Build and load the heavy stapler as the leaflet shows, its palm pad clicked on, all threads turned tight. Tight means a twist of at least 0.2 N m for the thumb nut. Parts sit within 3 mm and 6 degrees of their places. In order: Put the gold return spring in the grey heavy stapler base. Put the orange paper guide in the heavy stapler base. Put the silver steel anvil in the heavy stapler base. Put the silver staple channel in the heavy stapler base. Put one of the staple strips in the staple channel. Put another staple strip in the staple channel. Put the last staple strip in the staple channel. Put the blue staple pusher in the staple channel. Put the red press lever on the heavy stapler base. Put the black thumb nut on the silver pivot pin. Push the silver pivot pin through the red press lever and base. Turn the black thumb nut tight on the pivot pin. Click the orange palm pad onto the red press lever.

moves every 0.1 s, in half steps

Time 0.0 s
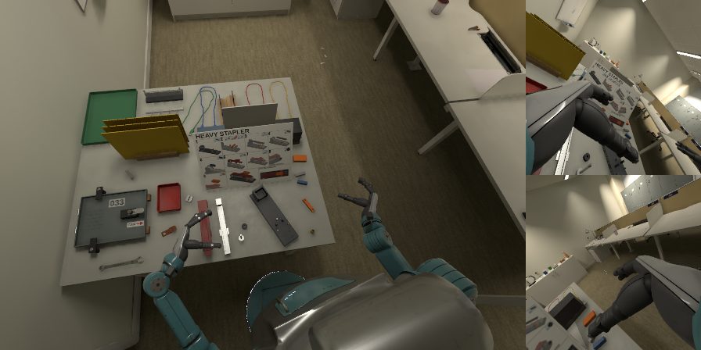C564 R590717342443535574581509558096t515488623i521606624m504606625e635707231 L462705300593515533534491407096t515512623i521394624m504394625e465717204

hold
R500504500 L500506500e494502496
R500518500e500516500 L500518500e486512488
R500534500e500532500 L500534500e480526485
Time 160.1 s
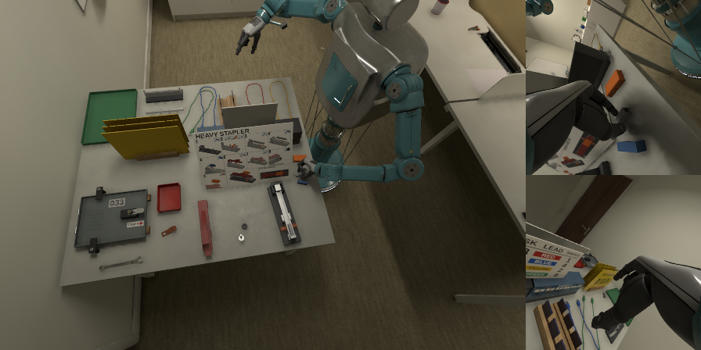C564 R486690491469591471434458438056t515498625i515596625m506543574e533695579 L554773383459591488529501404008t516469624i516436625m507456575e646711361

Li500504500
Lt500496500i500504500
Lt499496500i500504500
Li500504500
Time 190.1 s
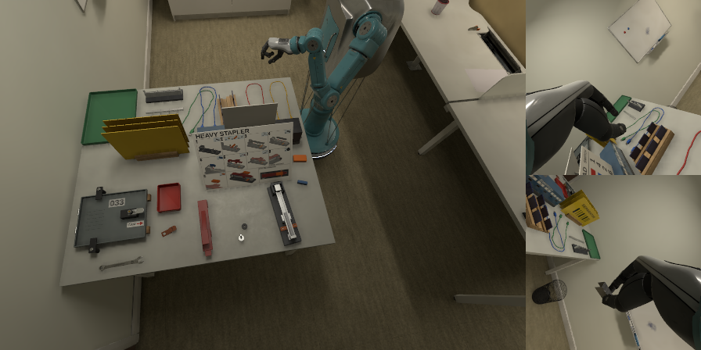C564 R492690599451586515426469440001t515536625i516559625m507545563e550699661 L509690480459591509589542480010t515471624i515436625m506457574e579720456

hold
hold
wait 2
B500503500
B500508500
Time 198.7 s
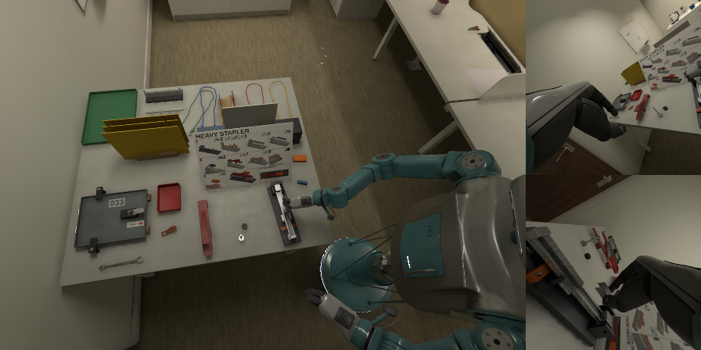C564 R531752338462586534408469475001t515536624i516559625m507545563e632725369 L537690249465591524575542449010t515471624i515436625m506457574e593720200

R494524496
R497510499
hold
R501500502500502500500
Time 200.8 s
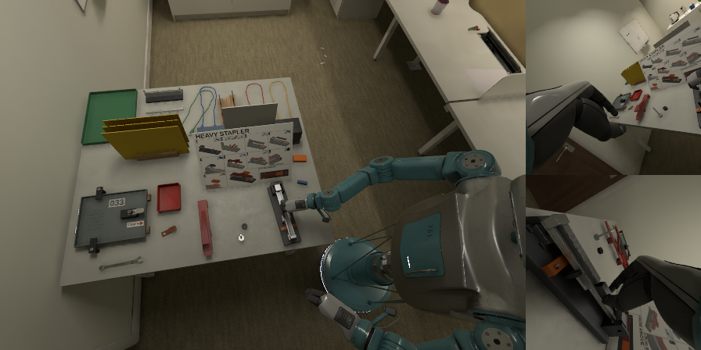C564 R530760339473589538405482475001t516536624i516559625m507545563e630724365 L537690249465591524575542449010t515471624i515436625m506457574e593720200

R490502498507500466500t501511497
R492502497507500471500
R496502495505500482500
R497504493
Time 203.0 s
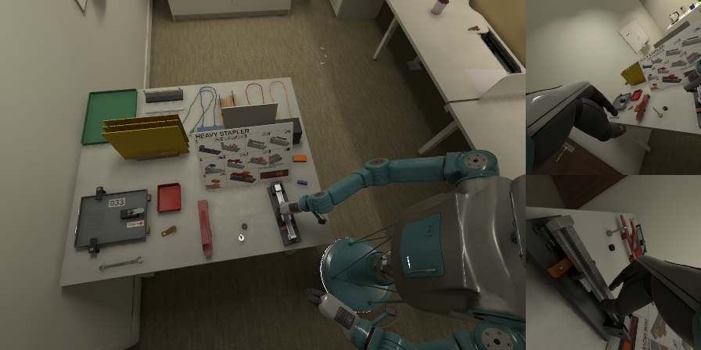C564 R530762337489590542403500475012t515528625i515566626m506544571e621719360 L537690249465591524575542449010t515471624i515436625m506457574e593720200

Rm500500502
Rm500500502
Rm500500502
R500494500
R500484500
R502472504500498500500
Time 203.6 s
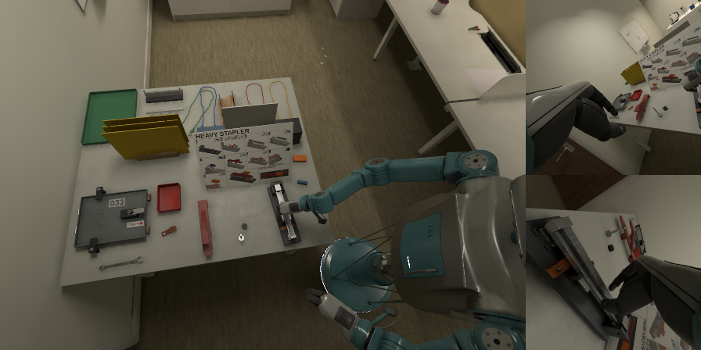C564 R529760337489590542403500475011t515528625i515565626m506543574e621719360 L537690249465591524575542449010t515471624i515436625m506457574e593720200

R506464508499492498500
R513468516498484496500t500497500i500503500
R523482527497476497500
R528494536496470495500i500502500
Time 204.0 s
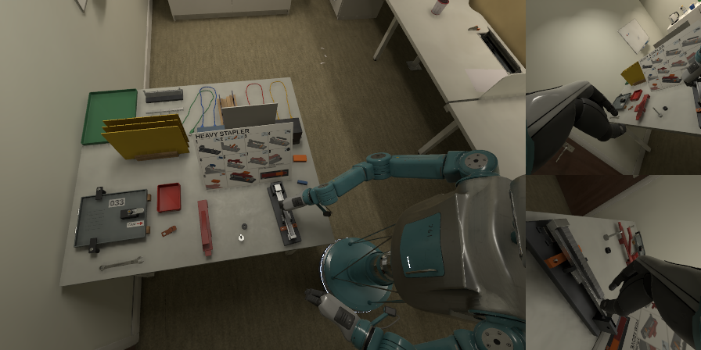C564 R532754340486591539407501464014t515526625i515567626m506543574e623717368 L537690249465591524575542449010t515471624i515436625m506457574e593720200

R531502541496466495500e534490568
R533506540496464495500
R533508540496462495500
R532506543493462494500
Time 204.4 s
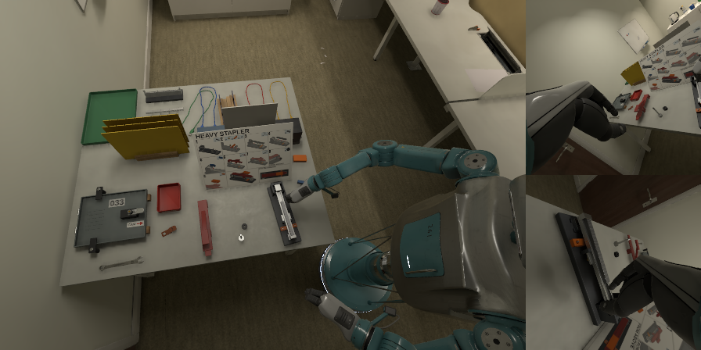C564 R539755349479592532420502440015t515525625i515568626m506543574e631715381 L537690249465591524575542449010t515471624i515436625m506457574e593720200

R532506543493464494500
R532506543496464495500
R531508541496462495500
R532508543495462493500
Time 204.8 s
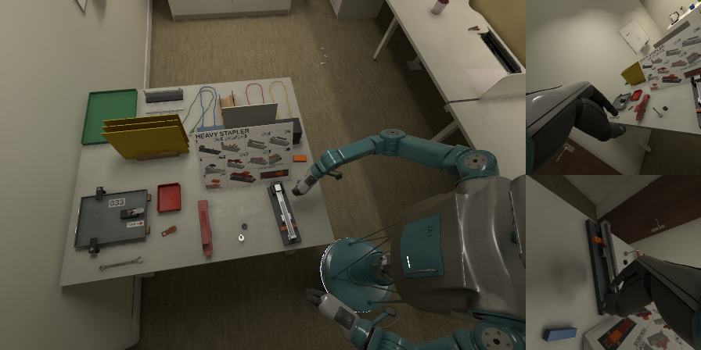C564 R546756358475594522439502421015t515525625i515568626m506543574e637711391 L537690249465591524575542449010t515471624i515436625m506457574e593720200

R532508543495462493500
R532508543495462493500
R531506541496464495500
R528508536496466495500
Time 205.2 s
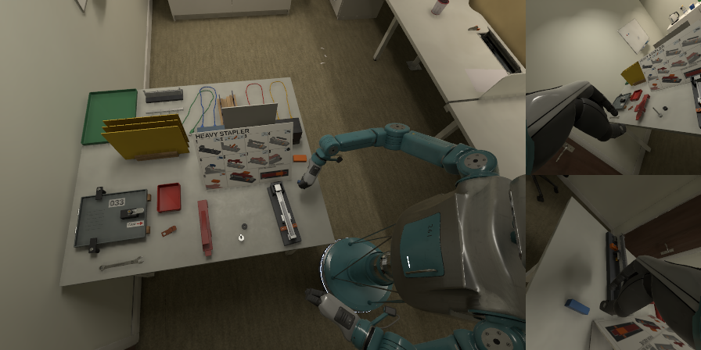C564 R552758367474596512463501407015t515525625i515568626m506543574e641707395 L537690249465591524575542449010t515471624i515436625m506457574e593720200

R524516531496470495500
R517518523497478497500
R510516513499488498500
R504512505
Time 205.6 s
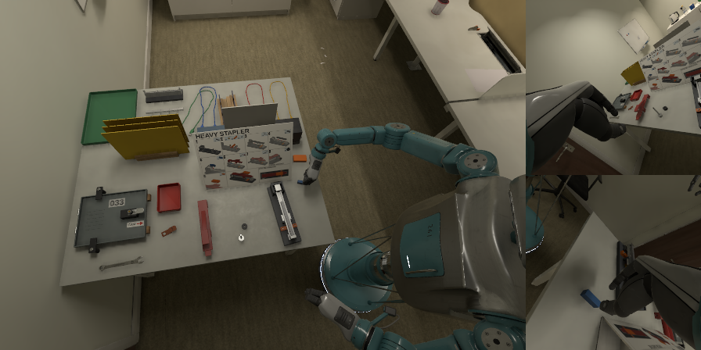C564 R556761371475597505478499402015t515525625i515568626m506543574e640707395 L537690249465591524575542449010t515471624i515436625m506457574e593720200

hold
hold
hold
R500514500500498500500
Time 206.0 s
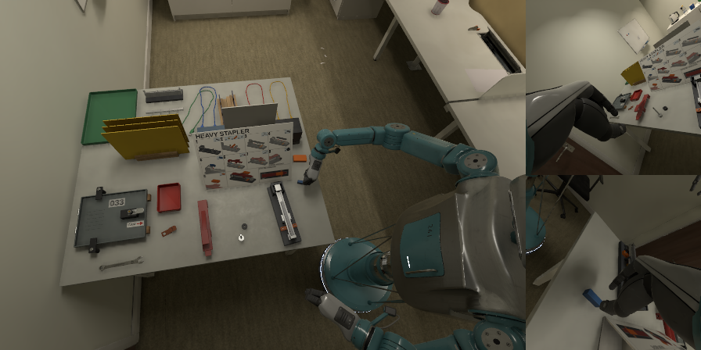C564 R556762371475597505479500402015t515525625i515568626m506543574e640707395 L537690249465591524575542449010t515471624i515436625m506457574e593720200

R500528500500496500500
R500540500500496500500
R496542502501496502500t501505500i500496500
R496536502t501507500i500494500
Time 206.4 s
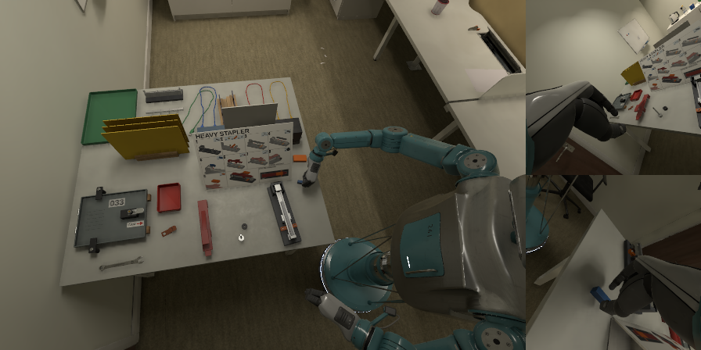C564 R556769372474597504482500402014t515526625i515567626m506543574e639710392 L537690249465591524575542449010t515471624i515436625m506457574e593720200

R496524502t500507500i500494500
Rt500506500i500494500
Rt500506500i501494500
R500500500t500506500i501494500
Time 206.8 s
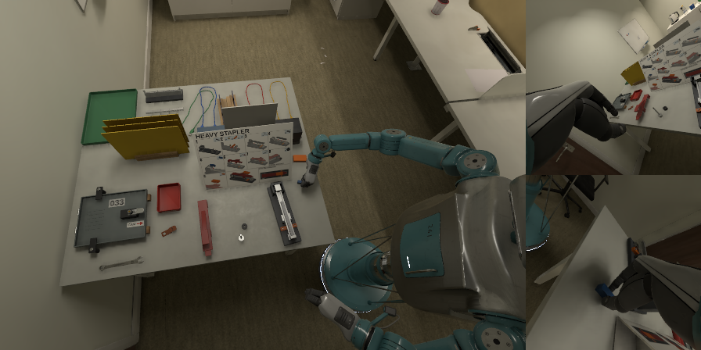C564 R556773372474596505482500402003t515534625i516560626m506543574e638711391 L537690249465591524575542449010t515471624i515436625m506457574e593720200

Rt500503499i500497499
Rt500507497i501493497m500500499
Rt501511496i502489496m500500497
Rt501512496i502488496
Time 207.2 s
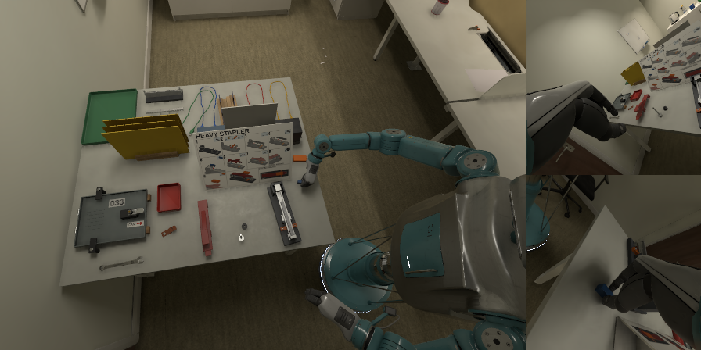C564 R556773372474596505482500402001t515535625i516559626m506543573e638711391 L537690249465591524575542449010t515471624i515436625m506457574e593720200

Rt501512496m500500497
R500498500m500500497
R498490501m500500497
R497478499500502500500
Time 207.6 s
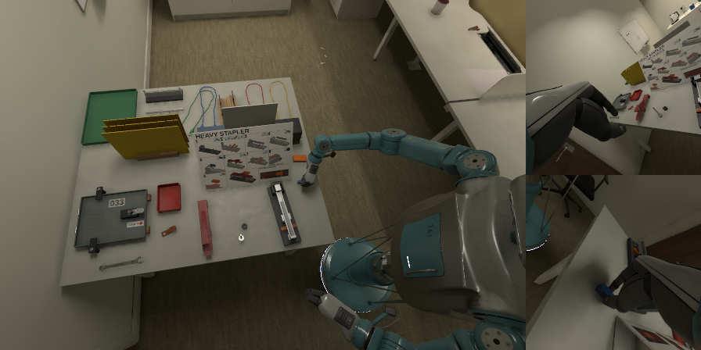C564 R556772372474596505482500402000t515536624i516558626m506544569e638711391 L537690249465591524575542449010t515471624i515436625m506457574e593720200

R493462494498508501500i502488496m500500497
R486454488496516502500
R478454484495526504500
R471460478492532508500m500500497
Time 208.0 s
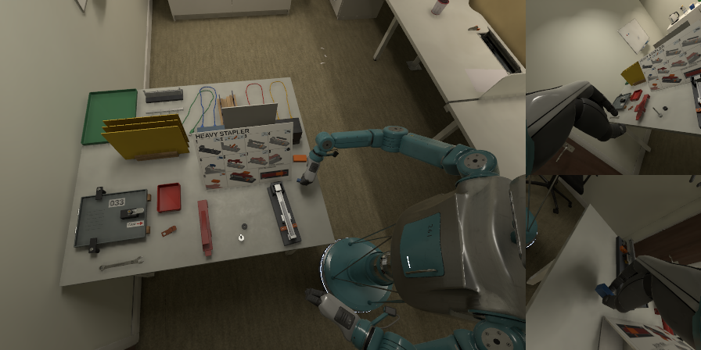C564 R553763370473596506471498404000t515536624i516558626m507544566e639709393 L537690249465591524575542449010t515471624i515436625m506457574e593720200

R469466474491536508500
R469470474492536508500
R469474474492536508500m500501498e503500501
R468478472491538508500
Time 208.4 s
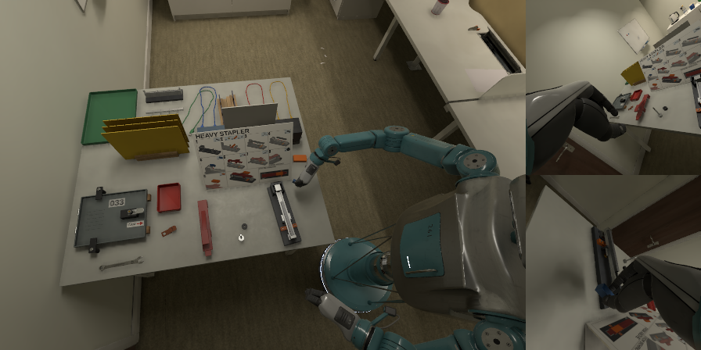C564 R546756364470595508447490416001t515536624i516558626m507544564e641710394 L537690249465591524575542449010t515471624i515436625m506457574e593720200

R468480472491538508500
R468484472492536508500
R467484473492536508500
R467484475491538508500
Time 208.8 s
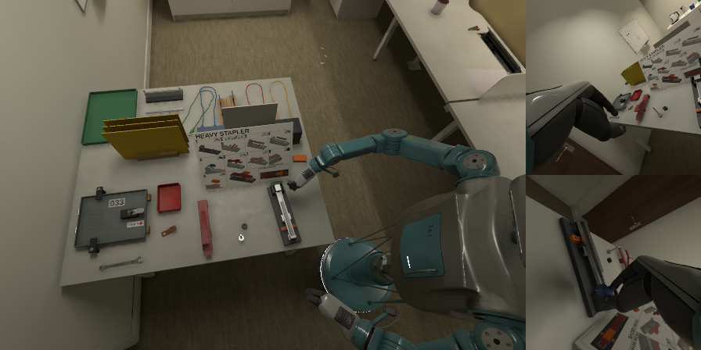C564 R539752359467594511427482434001t515536624i516558626m507545563e639712391 L537690249465591524575542449010t515471624i515436625m506457574e593720200

R468488472491538508500
R469490474492538508500
R469494474492538508500
R469502474492536508500
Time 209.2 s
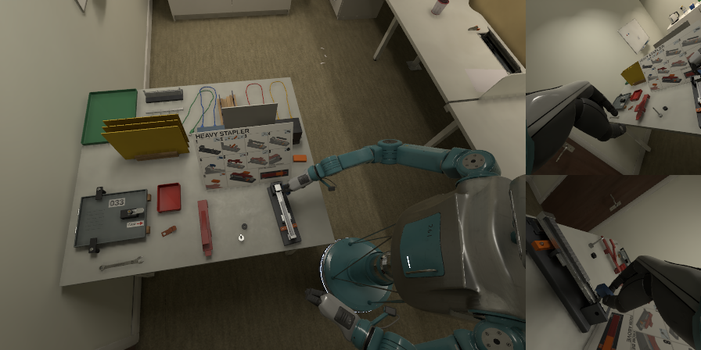C564 R533750354465593514414475455001t515536624i516558626m507545563e636719382 L537690249465591524575542449010t515471624i515436625m506457574e593720200

R473510479494530507500t502511497
R480516485495524504500
R488518492499514503500
R496516495501506502500
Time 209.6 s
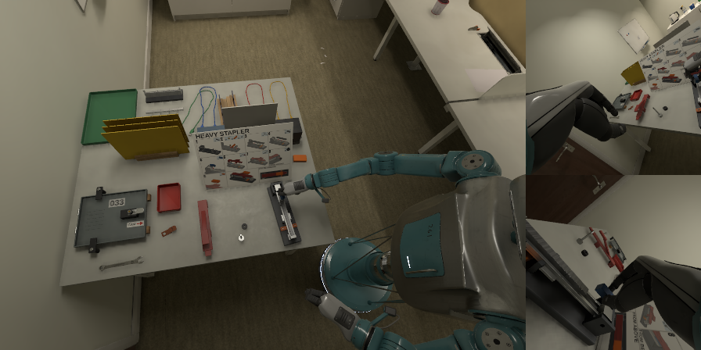C564 R527753349465592517408470475001t516535625i516558626m507545563e634724372 L537690249465591524575542449010t515471624i515436625m506457574e593720200

R500508500
hold
R500500500
hold
R500502500
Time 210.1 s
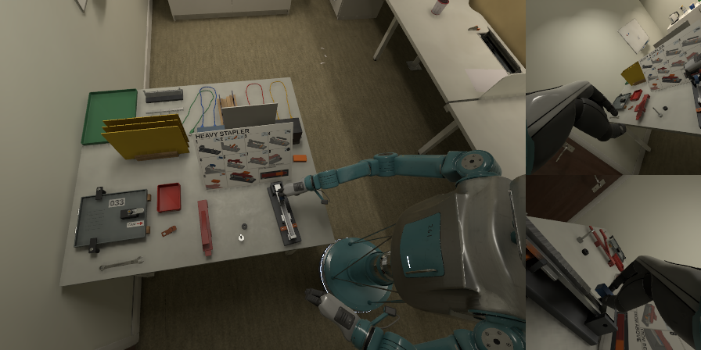C564 R527754349464592518408469476001t516535625i516558626m507545563e634725371 L537690249465591524575542449010t515471624i515436625m506457574e593720200

R498504501
R498506501
R500508500
R500512500
